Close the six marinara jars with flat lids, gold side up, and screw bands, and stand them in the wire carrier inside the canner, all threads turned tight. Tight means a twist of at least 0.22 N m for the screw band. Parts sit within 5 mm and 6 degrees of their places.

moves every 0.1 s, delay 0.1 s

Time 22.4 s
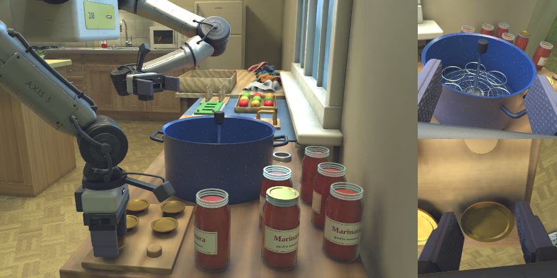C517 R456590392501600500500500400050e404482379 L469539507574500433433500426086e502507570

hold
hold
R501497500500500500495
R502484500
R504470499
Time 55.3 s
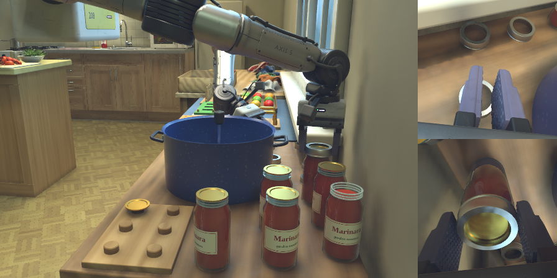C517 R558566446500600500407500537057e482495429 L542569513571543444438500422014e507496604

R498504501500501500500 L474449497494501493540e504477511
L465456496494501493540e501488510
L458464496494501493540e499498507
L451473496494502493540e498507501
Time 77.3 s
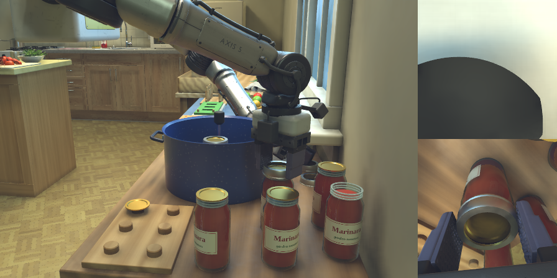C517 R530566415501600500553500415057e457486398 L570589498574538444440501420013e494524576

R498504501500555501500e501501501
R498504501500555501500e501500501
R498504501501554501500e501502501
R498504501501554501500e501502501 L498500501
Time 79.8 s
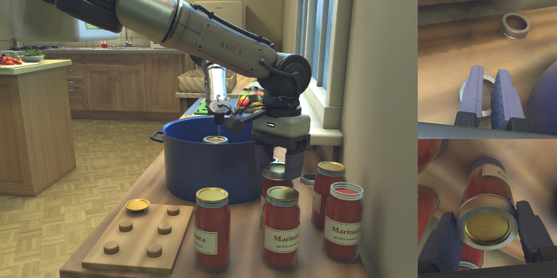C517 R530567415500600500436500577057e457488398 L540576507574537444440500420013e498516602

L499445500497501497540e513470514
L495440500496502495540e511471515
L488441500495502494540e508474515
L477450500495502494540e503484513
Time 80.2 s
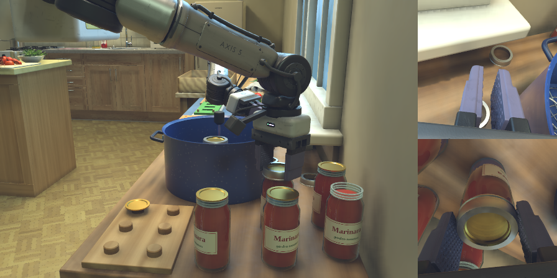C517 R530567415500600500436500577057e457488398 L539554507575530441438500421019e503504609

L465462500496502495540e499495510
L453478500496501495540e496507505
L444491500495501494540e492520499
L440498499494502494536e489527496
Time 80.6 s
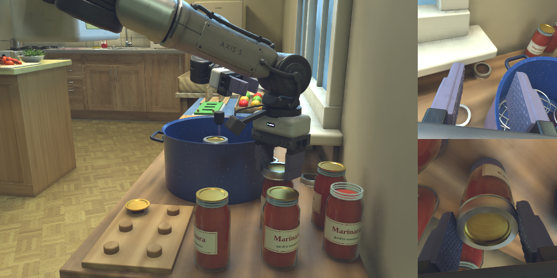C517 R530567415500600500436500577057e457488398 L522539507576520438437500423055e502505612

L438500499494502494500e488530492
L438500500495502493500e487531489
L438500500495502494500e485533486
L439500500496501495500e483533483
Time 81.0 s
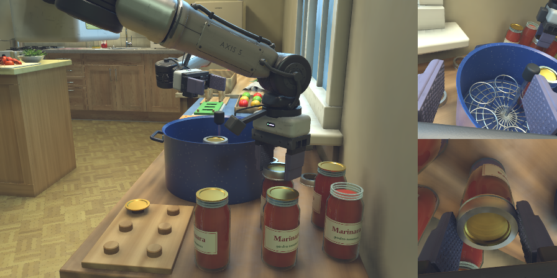C517 R530567415500600500436500577057e457488398 L495539507575508435434500424086e496519607

L441499500496501495500e481533481
L451499500497501496500e482528483
L463500500e486521486
L480500500
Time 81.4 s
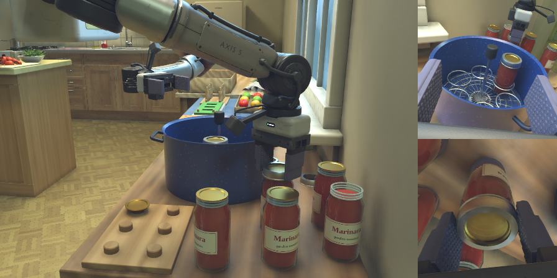C517 R530567415500600500436500577057e457488398 L472538507575500433433500425086e488531600

hold
hold
L500501501
R498502501
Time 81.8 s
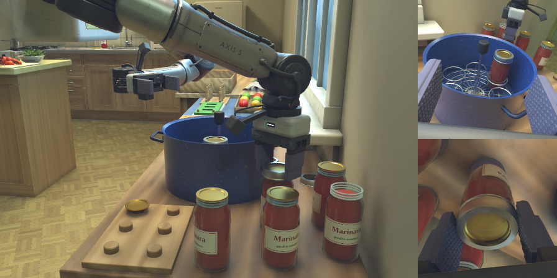C517 R530567415500600500436500577057e457488398 L469538507575500433433500425086e488532599

R498491502500499500500
R499476502500495500500
R501458502501479499500
R502449502500461499500e493475491
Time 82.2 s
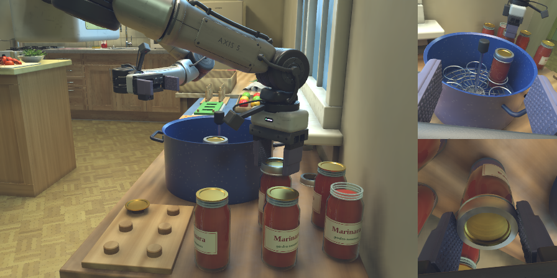C517 R530560416500600500431500572057e455484396 L468539508575501433433500425086e488532599

R501450504500451500500e497475494
R500457507500446501500e497480496
R499462510500444500500e498484497
R499464513500444500500e498484498
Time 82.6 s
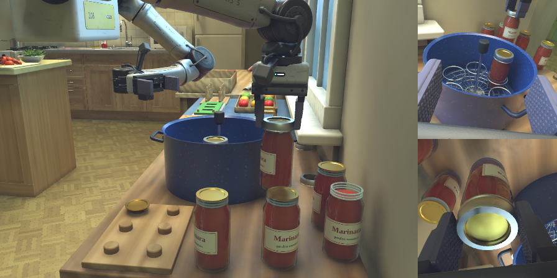C517 R530541418500600500400500505057e454475393 L469539507575500433433500425086e488532599

R499467517500444500500e501486500
R499471523500444500500e504489503
R498480529500444500500e507493504
R497487534500444500500e509495506 L500500500
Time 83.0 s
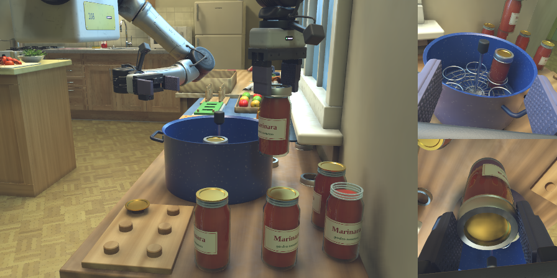C517 R529527427500600500430500428057e455470394 L469538507575500433433500425086e488532599

R496494536500444500500e511498508
R497497537500444500500e513500509 L501500499
R497499537500445500500e514499511 L511500497
R497499537500444500500e515498512 L523500493500499500500
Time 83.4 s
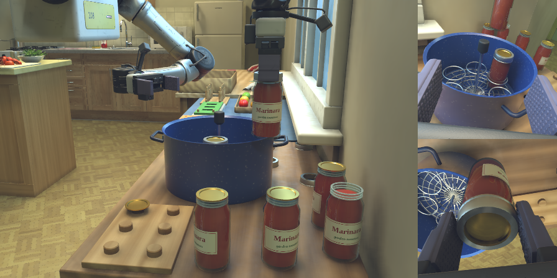C517 R527526442500600500508500400057e461469398 L469539507575501433433500425086e488531600

R497498536500444500500e516500513 L537501489500496500500
R497498536500445500500e516500514 L548501484500492500500
R497499536500445500500e517500515 L553500481500491500500
R497499537500444500500e517500516 L554500479500491500500
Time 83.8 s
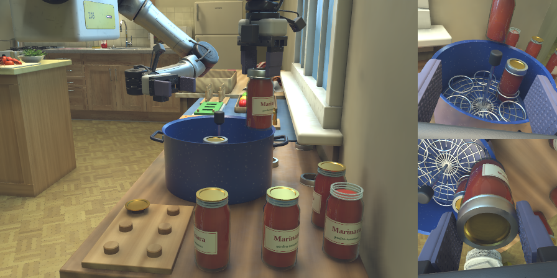C517 R526525459500600500580500440057e468469404 L486539501580500440440500420086e493526597

R496499541500445500500e520499521 L554500478500492500500
R496499544500448500500e521499523 L553501478500492500500
R496498542500463500500e520500523 L552500477500494500500
R497498536500480500500e516499520 L550500475500497500488
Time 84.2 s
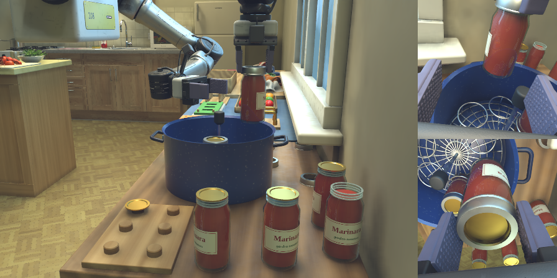C517 R524526477500600500599500514057e476469414 L510539492586500450450500414086e496521589

R498499521500492500500e510499513 L542500478
L531500483500500500460
L517500490500500500460
R500499499 L505501496500500501460
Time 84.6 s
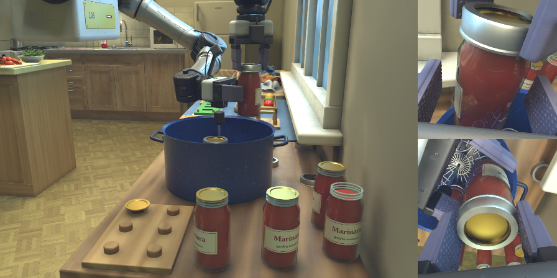C517 R523526485500600500597500526057e479469417 L526539483587499451451500413078e498518583

L500501500500500501460
L500500501500500500460
L500500500500500500490
R501498499500501500500 L500500500500500500490
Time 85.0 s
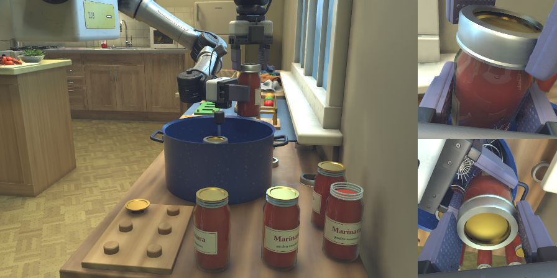C517 R523526485500600500597500525057e479469417 L527539483587500451451500413059e498518583

R500499500500513500500 L500500500500500500490
R501499500500529500500
R500499500500543500500
R500499500500552500500e501500500
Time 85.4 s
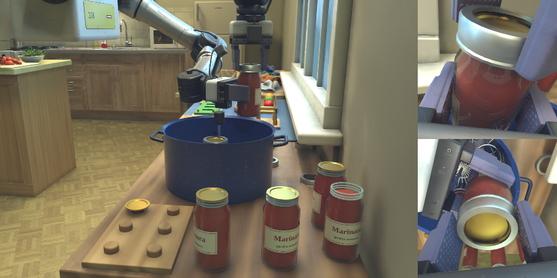C517 R523526485500600500600500496057e479470417 L527539483587500451451500413058e498518583

R500499500500556500500
R501499500500557500500e501499500
R501499500500556500500
R500499500500556500500e501499500
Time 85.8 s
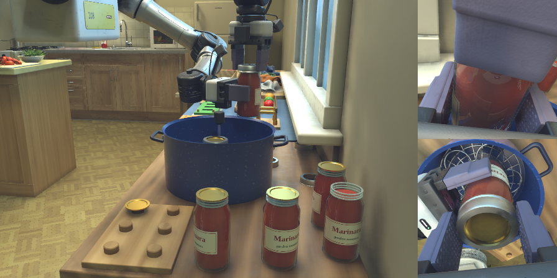C517 R523526485500600500564500423057e479470417 L527539483587500451451500413058e498518584

R500499500500557500500
R500499499500557500500
R501499500501557500500e500499499
R501499500501557500500
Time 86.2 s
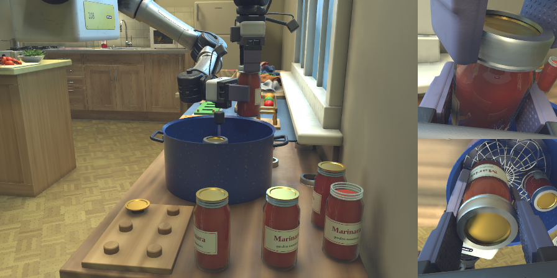C517 R523526485500600500484500401057e479470417 L527539483587501451451500413058e498518583

R500498500500557500500
R500498500500556500500e500500500
R500499500501556500500
R501499500501556500500e500500500
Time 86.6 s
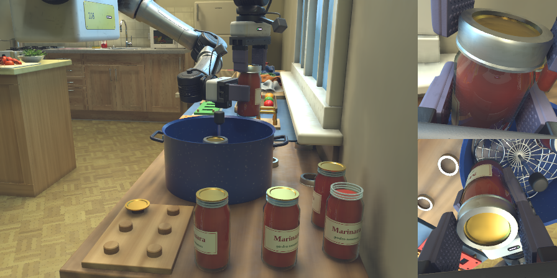C517 R523526485500600500415500447057e479471417 L527539483587500451451500413058e498518583

R500499500501549500500
R501498500500542500500
R501499499500528500490
R501499499500512500490
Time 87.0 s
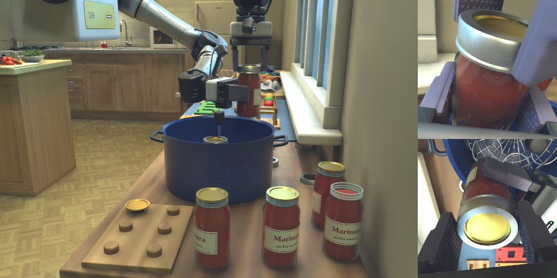C517 R523526485500600500400500509058e479471417 L527539483587500450450500413058e498518584

R500499500500503500490
R501499501500501499490
R501499501500501499490
hold
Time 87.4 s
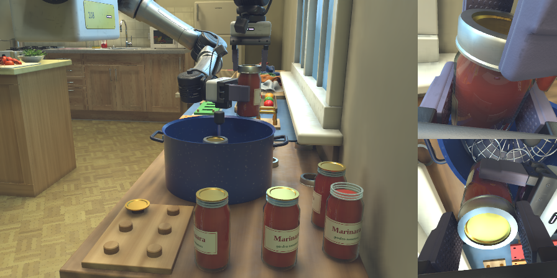C517 R523526485500600500401500513057e478471417 L527539483587500450450499413058e498518584

hold
hold
L500500500500499500516
hold
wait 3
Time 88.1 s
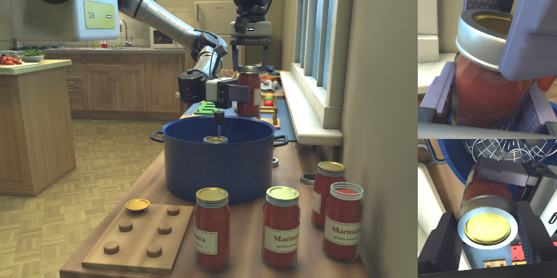C517 R523526485500600500401500514057e479471417 L527539483587500450450499413064e498518584

R500499499
L495500503500499500512
L484500509
R500499500500501500500 L471500515500501500500
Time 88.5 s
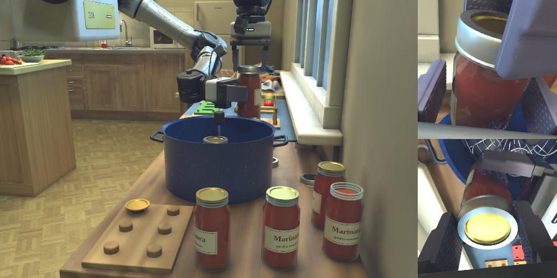C517 R524526484500600500401500514057e478471417 L525539484587500452452499413086e498520585

L459500521e496508516
R499499495500496500500e497496496 L451500524500503499500e494509518
R497499482500487500500e491496488 L448500524500506499500e493509520
R496503471500477500500e485499481 L447500523500508500500e492509520
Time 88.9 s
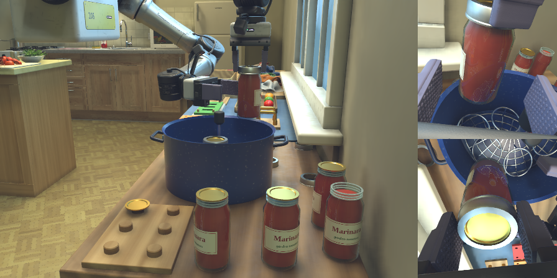C517 R523526483500600500400500510057e477471414 L506539493585500448448500415086e495523593

R496509467500466500500e482504479 L446500521500509500500e491510517
R496516469500458500500e483506481 L446500520500509500500e491510513
R496523472500454500500e485509484 L446500519500509500500e490511510
R497528477499453500500e489512489 L452499516500508500500e489512506
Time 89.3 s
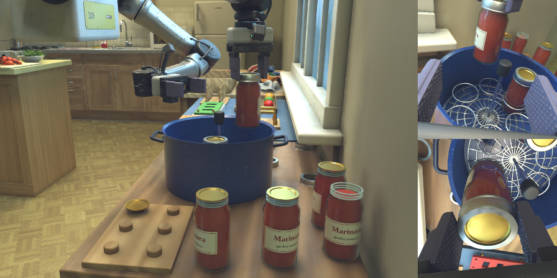C517 R521532469500600501410501457057e469474406 L483539503578500437437500422086e491528599

R498533483499452500500e493513494 L463499511e490512502
R499535489500458500500e497515499 L477500507500502499500
R500532494500473500500e500515502 L490500503
R500526498500487500500e501510502
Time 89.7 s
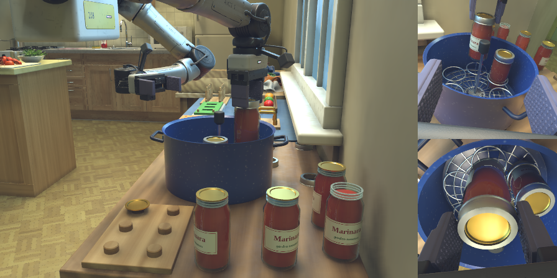C517 R520547462500600500453500412057e467480404 L469539507574500433433500426086e488531600

R500519500500495500500
R500513500
R500510500 L500500499
R501507500
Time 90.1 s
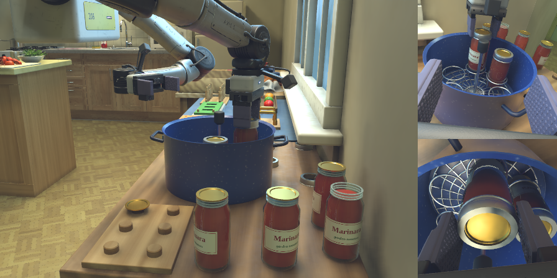C517 R520556462500600500460500408057e468483406 L469539507574500433433500426086e488532600

hold
hold
hold
hold
R500506499
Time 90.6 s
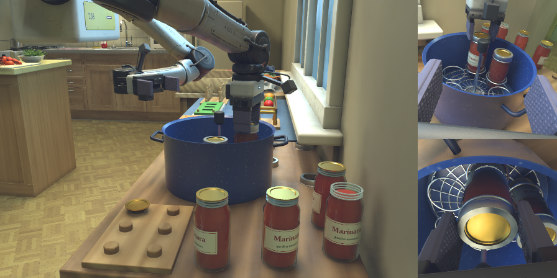C517 R520557462500600500460500408057e468484406 L468539507574500433433500426086e488532600

R500513498500500501500
R500514499
R500510500
R500506499
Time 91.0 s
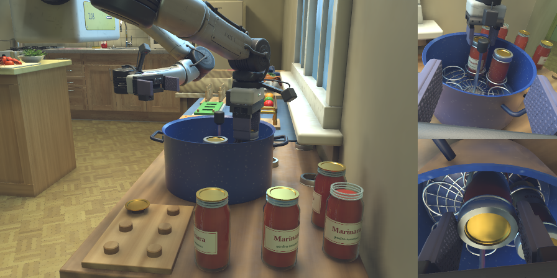C517 R520563462499600500460500408057e468487407 L468539507574500433433500426086e488532600

R500504499500500500510
hold
R500500500
hold
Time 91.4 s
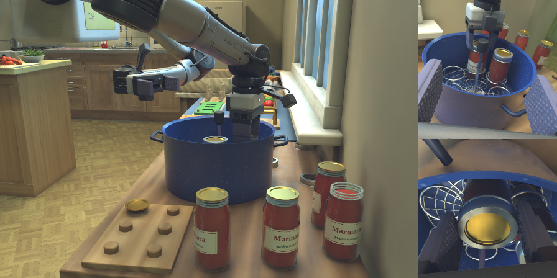C517 R520564462499600500460500408057e468488407 L469539507574500433433500426086e488532600

hold
hold
hold
hold
R500498500
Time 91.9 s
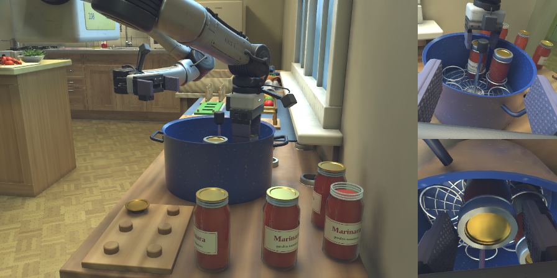C517 R520564462499600500460500408067e468488407 L469539507574500433433500426086e488532600

R500485500
R500471500
R501465499e498480494
R500469499
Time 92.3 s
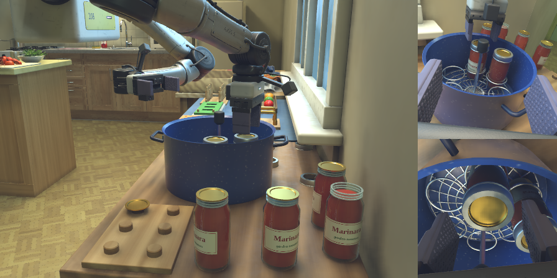C517 R520552462500600500460500408067e467482405 L469539507574500433433500426086e488532600

R500482500
R499495501
hold
hold
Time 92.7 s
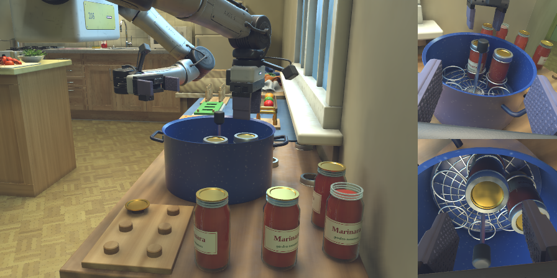C517 R520549462499600500460500408067e467480404 L469539507574500433433500426086e488532600

R501499500 L500499500
R500495500e500495500 L500495500e500494500
R500488500e500487500 L500488500e500487500
R501483500e500482500 L500482500e499482500
R501483500e500483500 L501483500e499483501
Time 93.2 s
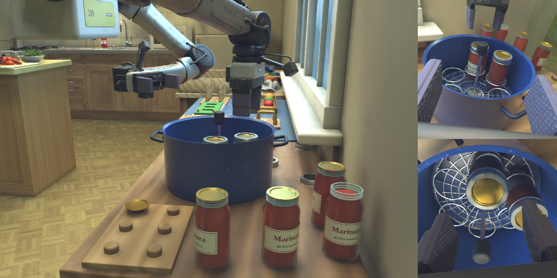C517 R520546462499600500460500408067e467475404 L468535507574500433433500426086e488527600

R500489500e500489500 L500490500e500489500
R499497500
hold
hold
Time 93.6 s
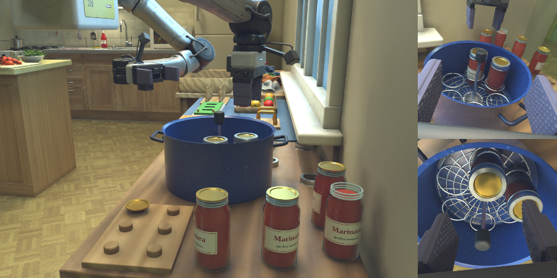C517 R520542462499600500460500408067e467473404 L468532507574500433433500426086e488524600

hold
hold
B500504505
B500514519
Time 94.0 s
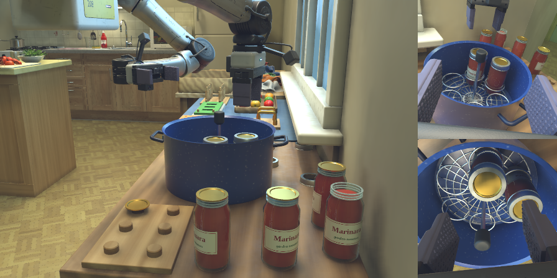C517 R520542462499600500460500408067e468472405 L469532508574500433433500426086e488524601

B500525534
B501529541
B502525534
B501513518
